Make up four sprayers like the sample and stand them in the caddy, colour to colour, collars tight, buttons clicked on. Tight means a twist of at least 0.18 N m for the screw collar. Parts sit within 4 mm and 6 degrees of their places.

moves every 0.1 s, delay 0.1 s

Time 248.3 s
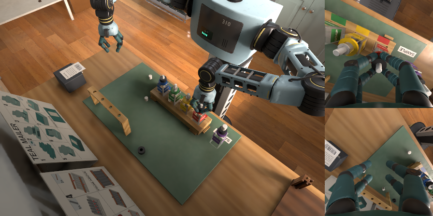C557 R442660443500600500600500503030t519477631i519523631m481523631r481477631e466613515 L543680369501600500592499462004t519509631i519490631m481490631r481510631e603604328

Lt499501500i500501500m500500501r500501500
Lt499504500i500498500m500497501r500503500
Lt499509500i500492500m500492500r500508500
Lt499512500i500489500m500489500r500511500
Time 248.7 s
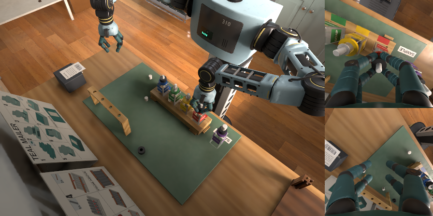C557 R442660443500600500600500503030t519477631i519523631m481523631r481477631e466613515 L543680369501600500592499462006t519511631i519489631m481489631r481512631e603604328

Lt499510500i500490500m500490500r500510500
Lt499508500r500508500
Lt500505501r500505500
Lt500504501m500499500r500504500
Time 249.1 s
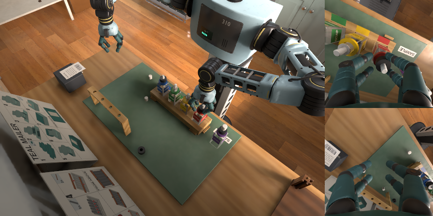C557 R442660443500600500600500503030t519477631i519523631m481523631r481477631e466613515 L543680370501600500592499462027t519522631i519479631m481478631r481523631e603604328

L502500500500498501500r500502500
L501500500500486501500t500498499i500504499m500504499r500497499e500497501
L501499500500471500500t500493498i500509497m500510497r500490498
L501499500500453500500t500498500i500499500m500499500r500498500
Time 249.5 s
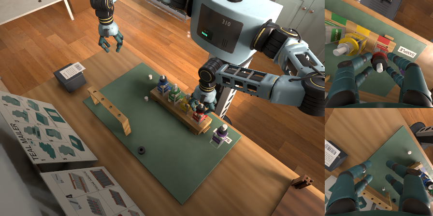C557 R442660443500600500600500503030t519477631i519523631m481523631r481477631e466614515 L543680369500600500595500468028t519524631i519480631m481479631r481524631e604603328

L501499500500441500500t500497499i500503499m500503499r500496499
L501500500500433500500t500502501i500495501m500495501r500503501e500499500
L502500500500430500500
L501500500499429500500m500496501
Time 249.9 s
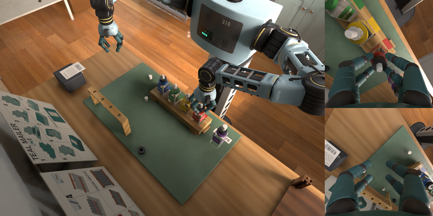C557 R442660443500600500600500503030t519477631i519523631m481523631r481477631e466614515 L543680369500600500595500530024t519521631i519481630m481481630r481520630e603603328

L501500501499428500500m500498501e499496500
L501500501499428500500
L501499501500428501500
L502499500500428501500e501498501
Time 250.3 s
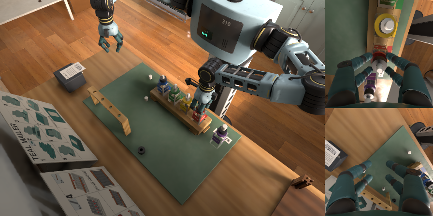C557 R442660443500600500600500503030t519477631i519523631m481523631r481477631e466613515 L543680370501600500546500589028t519522631i519478631m481478631r481522631e603602328

L502499500500428501500
L502500500500428500500
L501500500500428500500e498497501
L501500500500428500500
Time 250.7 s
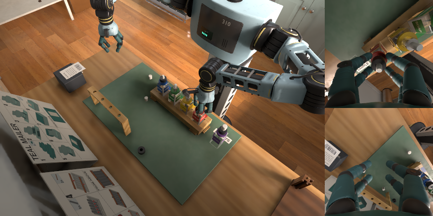C557 R442660443500600500600500503030t519477631i519523631m481523631r481477631e466613515 L543680370500600500470500595028t519522631i519478631m481478631r481522631e604602328

L501499500499428500500
L501500500499428500500e498497501
L501500501500428500500
L501500501500428500500
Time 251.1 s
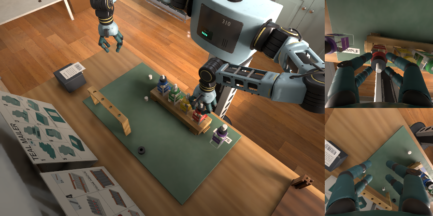C557 R442660443500600500600500503030t519477631i519523631m481523631r481477631e466614515 L543680369500600500411500545028t519522631i519478631m481478631r481522631e603601329

L501499501500428500500e498496501
L501499500500428500500
L501500500500429500500
L501500500500435500500
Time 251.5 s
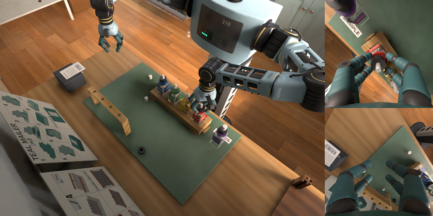C557 R442660443500600500600500503030t519477631i519523631m481523631r481477631e466613515 L543680370500600500405500469028t519522631i519478631m481478631r481522631e603600329

L501500500500445500500e498497501
L501500500500463500500
Lt500494500i500505500m500506500r500495500
Lt500488500i500511500m500511500r500489500
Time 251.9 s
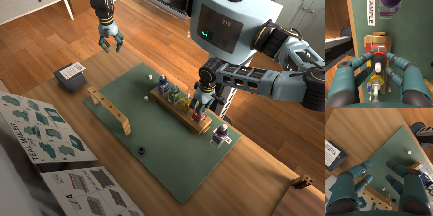C557 R442660443500600500600500503030t519477631i519523631m481523631r481477631e466613515 L543680369500600500437500423028t519522631i519478631m481478631r481522631e603599329

Lt500498500i500502500m500503500r500498500
L502499500t500494498i500510497m500511497r500490497
Lt500496500i500504500m500505500r500496500
Lt500495500m500504500
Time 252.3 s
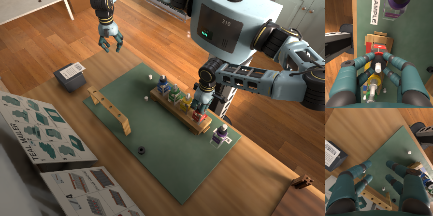C557 R442660443500600500600500503030t519477631i519523631m481523631r481477631e466613515 L543680369500600500439500420012t519514630i519486630m481487630r481514630e603599329

L501500500500502500500t500500499i500501500m500501500r500499500
L501500500500515500500t500495497i500510496m500511495r500491496
L501500500500531500500t500492496i500514493m500515493r500487494
L501500500500549500500m500514493
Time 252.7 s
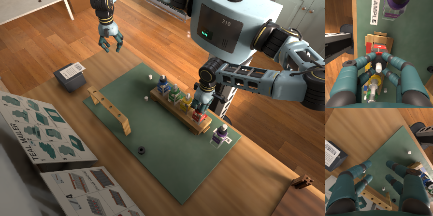C557 R442660443500600500600500503030t519477631i519523631m481523631r481477631e466613515 L543680369500600500434500425008t519512630i519488630m481490630r481512630e603599329

L501500501500562500500r500487494e500502499
L501500501500570500500t499491496i500514493m500514493r500485493
L501500501500573500500t499490495i500516492m500515492r500483491
L501500500500574500500t499489495i500518491m500517491r500482491e499501500
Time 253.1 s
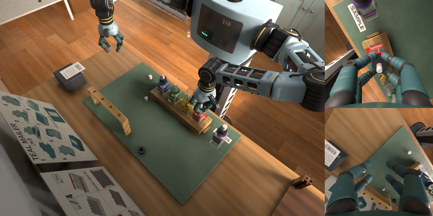C557 R442660443500600500600500503030t519477631i519523631m481523631r481477631e466613515 L543680370500600500402500481006t519511630i519489629m481491629r481511630e603600329

L501500500500575500500
L502500500501575500500
L502500500501575500500m500516492
L501500500501575500500e501502499
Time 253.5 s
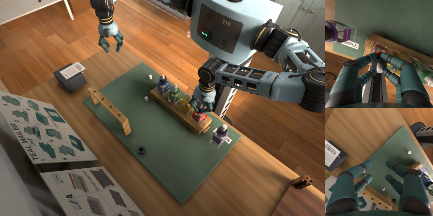C557 R442660443500600500600500503030t519477631i519523631m481523631r481477631e466614515 L543680370501600500419501559006t519511629i519489629m481491629r481511629e603601329

L501500500500575501500
L501499500500576501500
L501499500500575501500e501501500
L501499500500575500500
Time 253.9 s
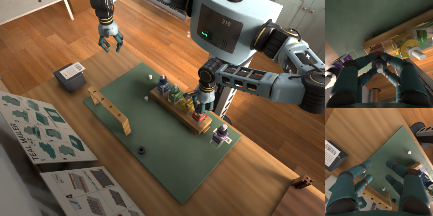C557 R442660443500600500600500503030t519477631i519523631m481523631r481477631e466613515 L543680370500600500488500599006t519511629i519489629m481491629r481511629e603602328

L501500500501574500500
L501500500501567500500
L501500500501557500500e500500500
L501500500500539500500
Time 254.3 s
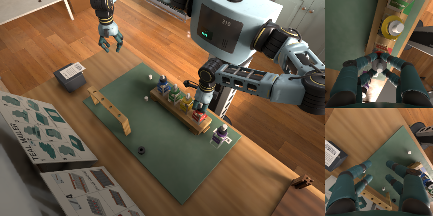C557 R442660443500600500600500503030t519477631i519523631m481523631r481477631e466614515 L543680369500600500555500584006t519511629i519489629m481492629r481511629e603602328

Lt499491496i500519490m500511494
L501499501t499491496i500518491m500515492r500483492
hold
hold
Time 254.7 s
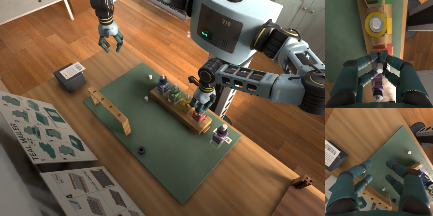C557 R442660443500600500600500503030t519477631i519523631m481523631r481477631e466613515 L543680369501600500579500561000t520507628i519491629m481496628r481508628e603602328

hold
L501499500500511501500t498488495i500522489m500517490r500480489
L501499500500522501500t498488494i500523488m500518489r500478488
L501499500500530500500t498488494i500523487m500518489
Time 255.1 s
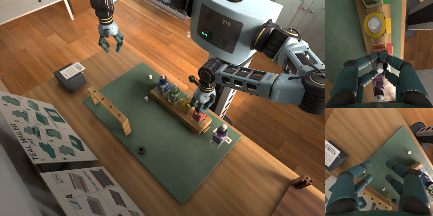C557 R442660443500600500600500503030t519477631i519523631m481523631r481477631e466613515 L543680369500600500584500554000t521506628i519491629m481498627r481508629e603602328

L501499501500532500500t498488494i500524487m500518489
L501499501500524500500r500477487
hold
hold
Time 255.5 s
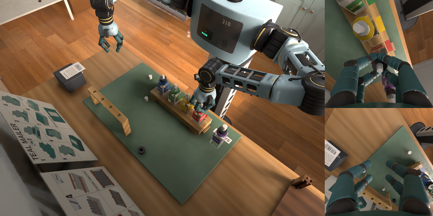C557 R442660443500600500600500503030t519477631i519523631m481523631r481477631e466613515 L543680369500600500596500529000t521502627i519491630m481501627r481508629e603603328

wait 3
Lt498494497i500522488m500510493r500480489
Lt498504501i500508495m500496500r500493496
Lt498516504i500492500m500480504r500509501
Lt498520504i500487501m500474505r500514502
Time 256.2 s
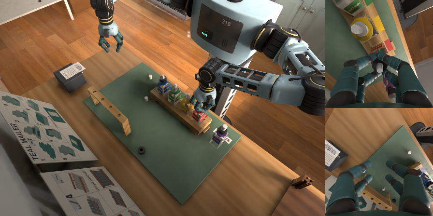C557 R442660443500600500600500503030t519477631i519523631m481523631r481477631e466613515 L543680369500600499596500528000t522502627i519490630m481503626r481509629e603603328

Lt498523505i500486502m500471506r500515502
Lt497516502i500489501m500473505r500510502
Lt498505500m500479502
Lt499499500i500498500m500494501r500501500
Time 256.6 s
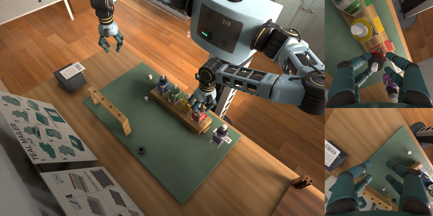C557 R442660443500600500600500503030t519477631i519523631m481523631r481477631e466613515 L543680370500600500596500527035t519526631i519475631m481474631r481523631e603603328

Li500502500m500504500
Lt500498500i500503500m500508500
Li500503500
hold
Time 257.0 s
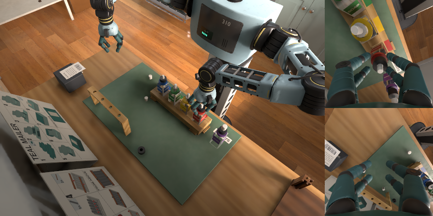C557 R442660443500600500600500503030t519477631i519523631m481523631r481477631e466613515 L543680370500600500596500527032t518524631i519476631m481474632r481523631e603603328

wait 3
L502500500
L502500499
hold
hold
